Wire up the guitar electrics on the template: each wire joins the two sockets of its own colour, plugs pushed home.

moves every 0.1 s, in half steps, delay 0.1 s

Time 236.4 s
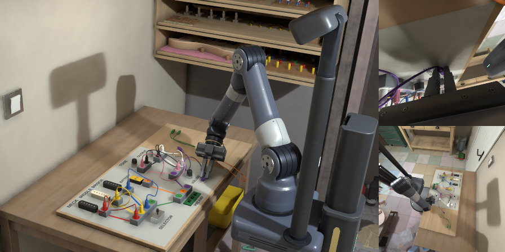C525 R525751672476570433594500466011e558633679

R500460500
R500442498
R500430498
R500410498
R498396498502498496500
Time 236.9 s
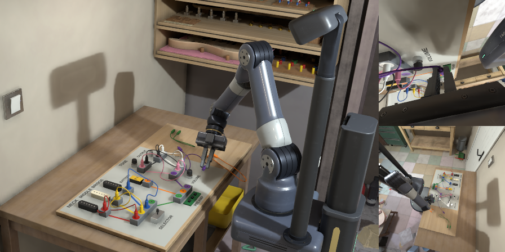C525 R525737672476571434594500466011e562627670

R492408495509492489500
R487428495518486482500
R480456496529480473500
R474480495536478468500
R473494493540480468500
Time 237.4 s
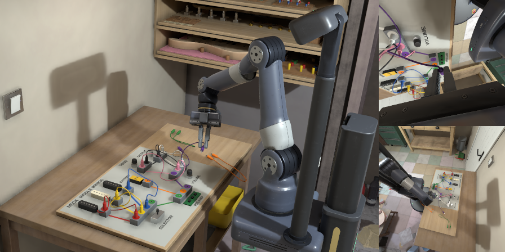C525 R521718671497584446597489477011e568618652

R473500493543484472500
R473500493547486479500
R472500495546486483500
R470500495548488485500
R470500495547490489500
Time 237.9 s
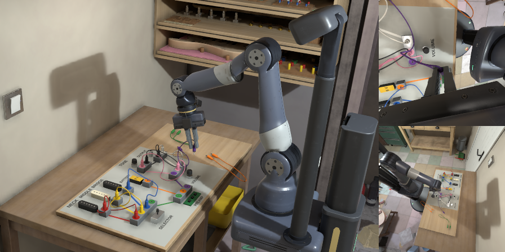C525 R513718669524596487595474483011e563617642

R473498493547490493500
R473500493547490497500
R471500493546490501500
R470498495544488505500
R472498495541488508500
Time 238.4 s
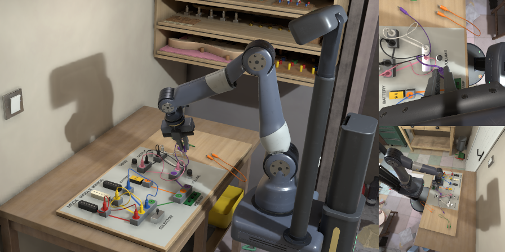C525 R505718667527591532596479481011e559617634

R472500495541488512500
R472504495539488514500
R474510495535488514500
R478528496527488513500
R484546496519490510500
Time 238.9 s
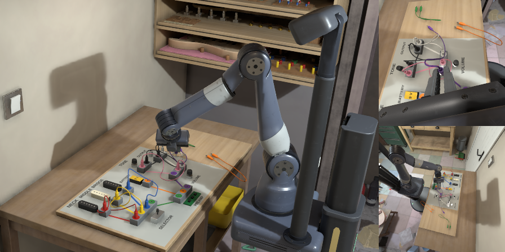C525 R497720665511575565599495488011e555618628

R494560499510496505500
R500568500
R502560502
R501544506
R504524519
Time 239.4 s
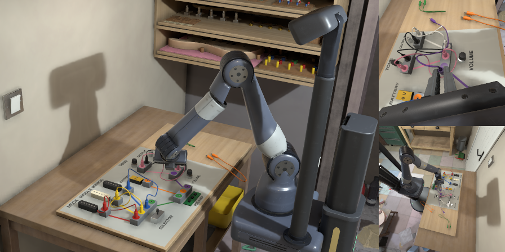C525 R496736665507571570600499490011e542624626

R507510533
R506502535
R505500527
R502498514
hold
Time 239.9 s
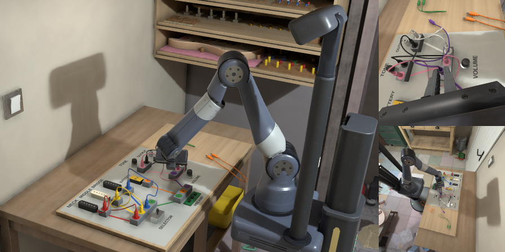C525 R497738672507572570600499490011e540625629

hold
hold
hold
hold
R504504500
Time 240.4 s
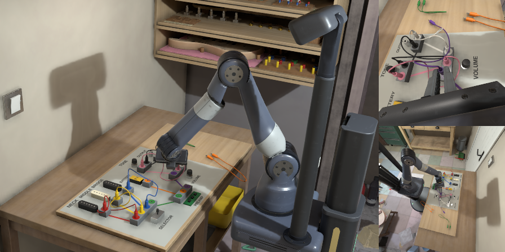C525 R497738672507571570600499490011e540625630

R506508501498500502500
R504510500
R502508500
R502508500
R502508500
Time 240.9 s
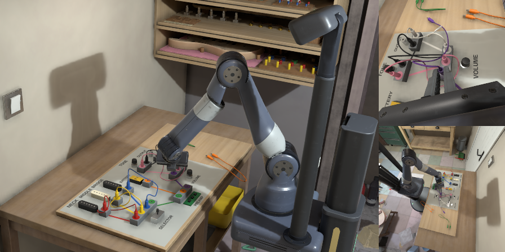C525 R497741672507572569600500490011e539626630

R502508500
R502508500
hold
hold
hold
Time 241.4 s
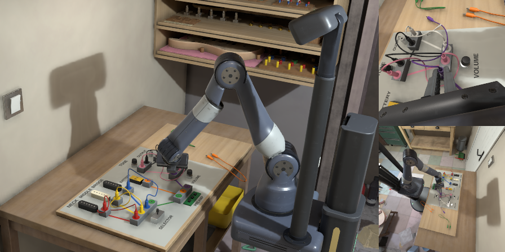C525 R497742672507572569600500490011e537627630

R502508500
R502516500
R502520502
R502522502
R502526502
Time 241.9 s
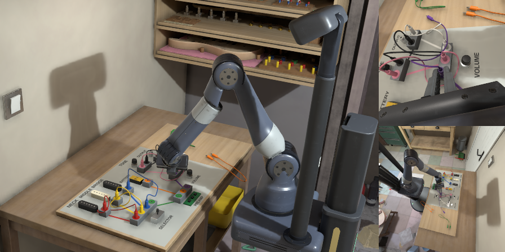C525 R497744672507571570600500490011e536628630

R502524502
R504520500
hold
R504512500
R504506500
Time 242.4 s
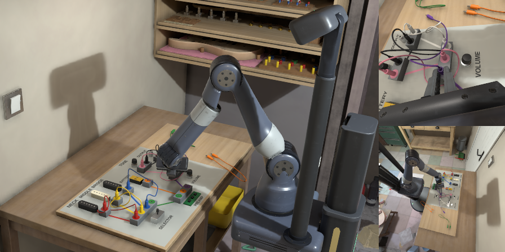C525 R497745672506570571600500491011e534629629

R504502500
R504498500
hold
hold
R504498500498500500510
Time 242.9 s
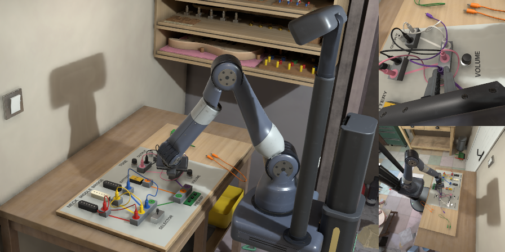C525 R497745672506572569600500491011e535629630

R504498500498500500506
hold
hold
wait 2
R501490494
R500474484
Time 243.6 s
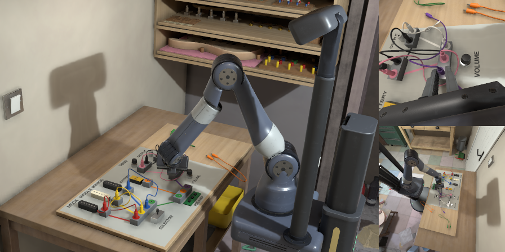C525 R497745672507573569600500491017e535628630

R498446478500500500503
R498424478500502500500
R501424488493508505500
R502438502487514511500
R504466515478524516500
